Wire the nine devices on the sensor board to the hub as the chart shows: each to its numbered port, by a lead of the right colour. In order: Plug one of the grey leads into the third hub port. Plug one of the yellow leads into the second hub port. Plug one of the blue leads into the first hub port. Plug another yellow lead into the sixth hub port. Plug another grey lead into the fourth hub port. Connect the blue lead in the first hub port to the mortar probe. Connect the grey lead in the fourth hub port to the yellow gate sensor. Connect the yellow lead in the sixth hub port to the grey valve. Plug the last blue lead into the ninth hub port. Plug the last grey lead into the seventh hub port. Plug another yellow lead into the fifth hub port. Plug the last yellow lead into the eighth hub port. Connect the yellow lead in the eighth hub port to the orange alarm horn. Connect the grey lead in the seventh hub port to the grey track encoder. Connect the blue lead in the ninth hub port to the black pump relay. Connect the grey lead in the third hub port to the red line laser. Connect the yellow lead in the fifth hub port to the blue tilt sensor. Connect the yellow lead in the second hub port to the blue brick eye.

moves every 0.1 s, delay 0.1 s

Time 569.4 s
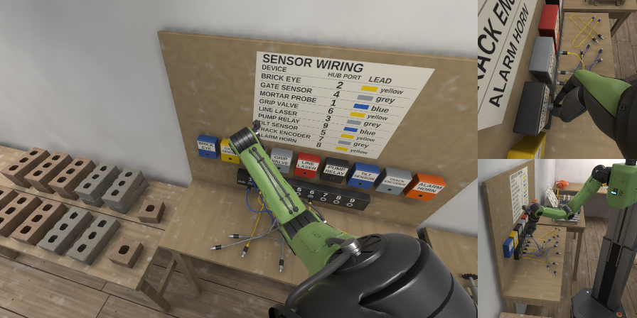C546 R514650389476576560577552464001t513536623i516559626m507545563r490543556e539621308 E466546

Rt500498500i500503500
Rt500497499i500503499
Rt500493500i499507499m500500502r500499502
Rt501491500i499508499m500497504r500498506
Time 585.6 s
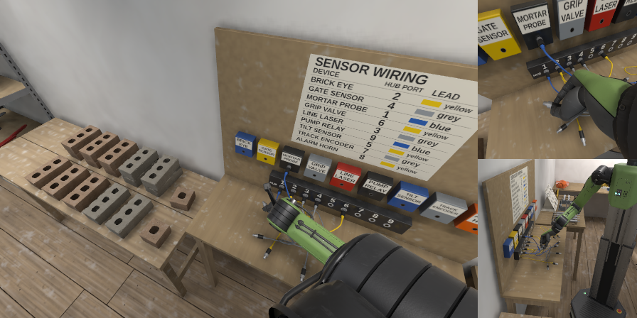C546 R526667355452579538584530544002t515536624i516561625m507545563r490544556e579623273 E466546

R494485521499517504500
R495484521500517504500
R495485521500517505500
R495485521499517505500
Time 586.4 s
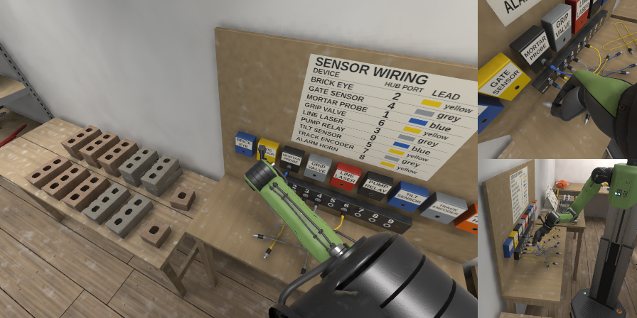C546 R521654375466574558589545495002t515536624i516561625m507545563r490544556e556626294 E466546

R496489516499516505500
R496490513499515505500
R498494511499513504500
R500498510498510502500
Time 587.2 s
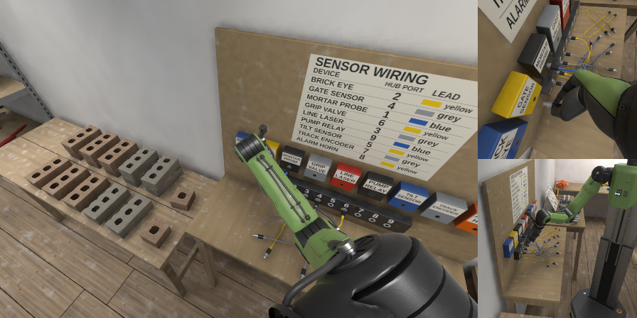C546 R521650387479573565579552467002t515536624i516561625m507545563r490544556e546622305 E466546

R500500500
hold
R500499500500500500500
hold
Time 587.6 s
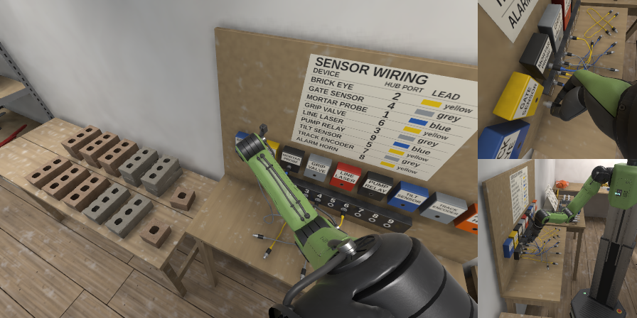C546 R521651388479573565579552468002t516536624i515561625m507545563r490544556e546622305 E466546

hold
hold
hold
hold
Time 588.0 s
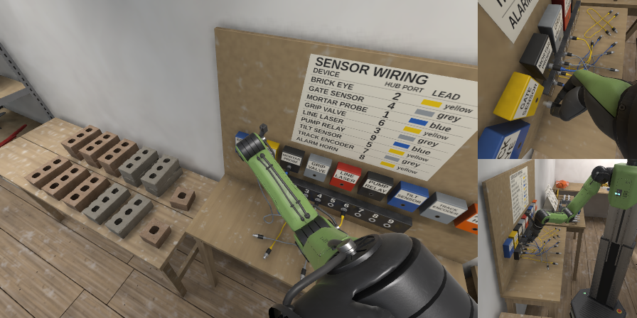C546 R521651387479573565579552468002t516536624i515561625m507545563r490544556e546622305 E466546

hold
hold
hold
hold
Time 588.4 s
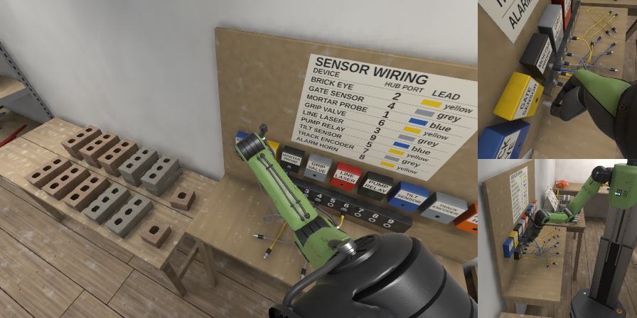C546 R521650387479573565579552468002t516536624i515561625m507545563r490544556e546622305 E466546

hold
Rt501515494
hold
R500500501499500500500
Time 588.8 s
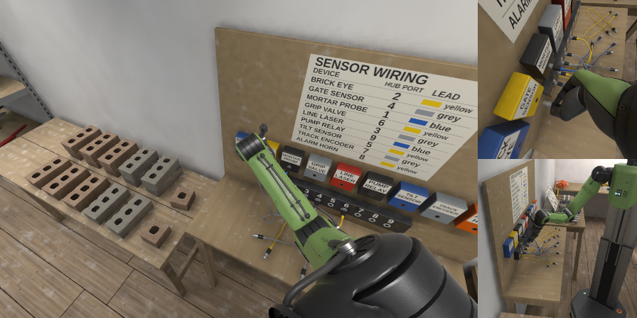C546 R521650387479573565579552468002t516536624i515561625m507545563r490544556e546622305 E466546

R502499505495502499500
R503498508494502498500
R502498509
R503499508499500499500
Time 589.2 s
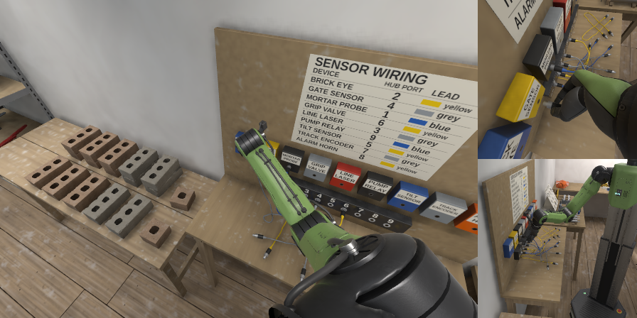C546 R522650389481577561579549464002t515536624i515561625m507545563r490544556e544620308 E466546

R503499506
R503499504
R502499505
R501500505
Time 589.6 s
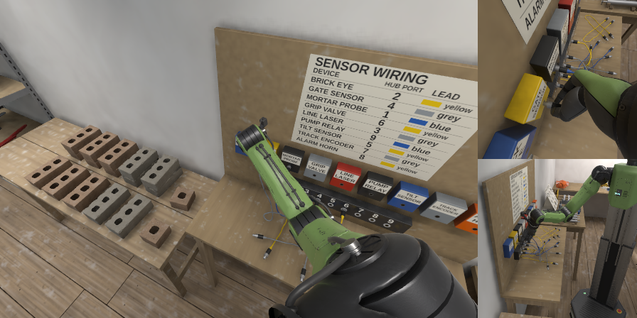C546 R523650392482578560580548463002t515536624i515561625m507545563r490544556e543619310 E466546

Rt505518494i504480493
Rt506521492i505476490
Rt506524490i505473488
Rt507527488i506470485
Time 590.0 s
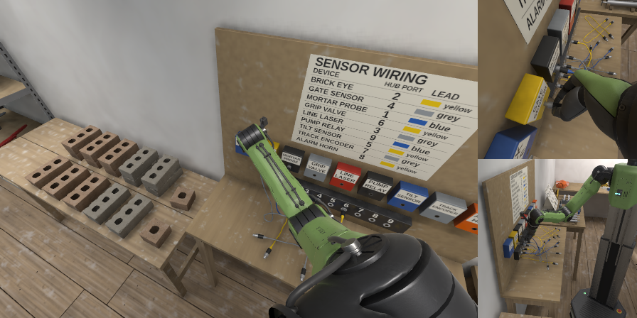C545 R523650393482578560580547463001t513537623i515562625m507545563r490544556e543619311 E466546

R500499503t508530486i507467483
Rt508531485i507466482
hold
hold
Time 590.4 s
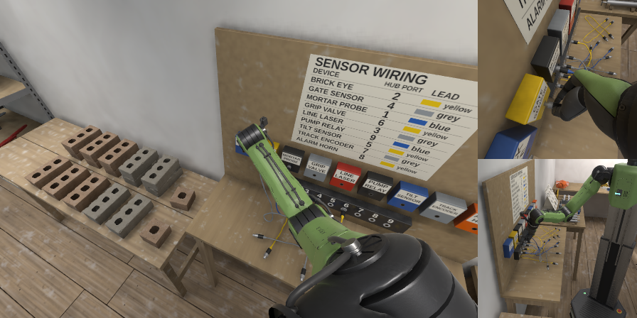C545 R523650393482578560580547463000t513538623i515561625m507545563r490544556e543619311 E466546

hold
hold
hold
hold
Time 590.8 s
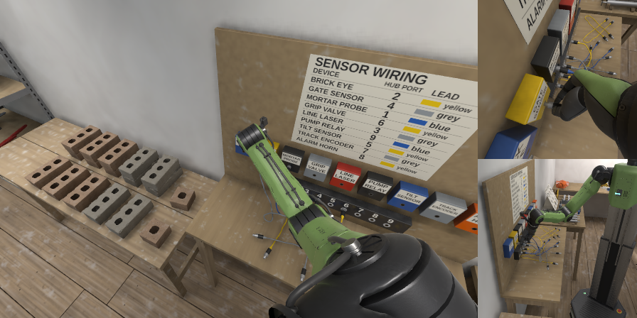C545 R523650393482578560580547463000t513538623i515561625m507545563r490544556e543619311 E466546

hold
hold
hold
hold
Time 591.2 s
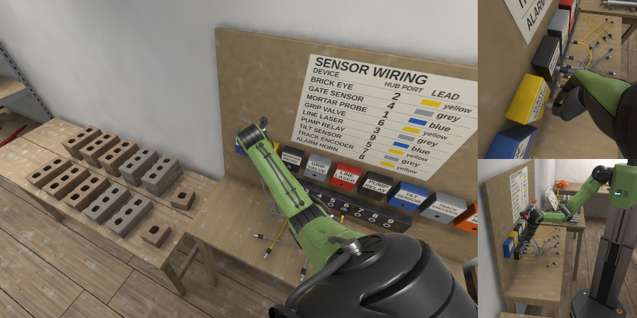C545 R523650393482578560580547463000t513538623i515561625m507545563r490544556e543619311 E466546

R498501498499502500500t509531484
R496501494497504501500
R496500496495505500500t507529486i506470485
R498498501494505500500t504521491i504477490m500500499r500500499
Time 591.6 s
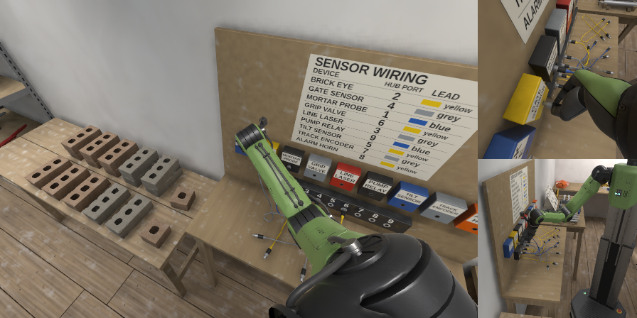C546 R522650391483579559578547460000t516537624i516561625m507545563r490544556e542619310 E466546

R499498504496504500500t502513495i503484494
R501499503
hold
Rr500500501
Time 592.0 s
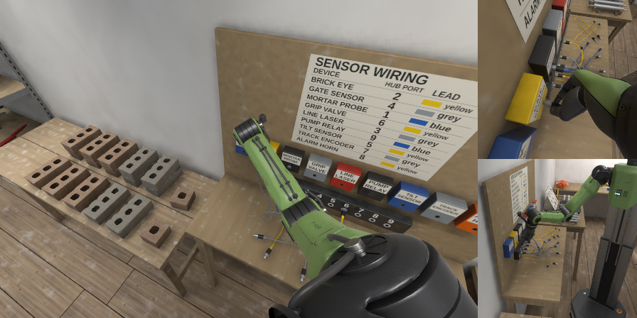C546 R522650392486582555576544453001t517537624i516561625m507545562r490544555e539616314 E466546

hold
hold
hold
hold
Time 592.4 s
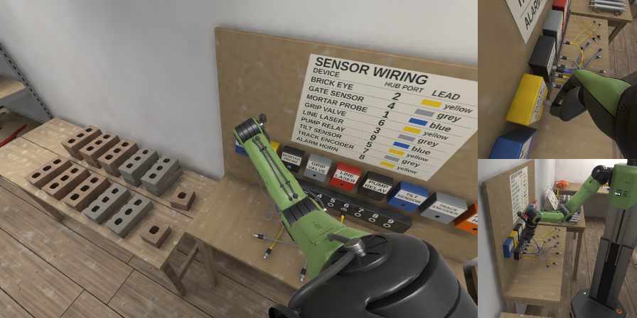C546 R522650392486582555576544453001t517536624i516561625m507545562r490544556e539616314 E466546

R501499500
hold
hold
R500500500
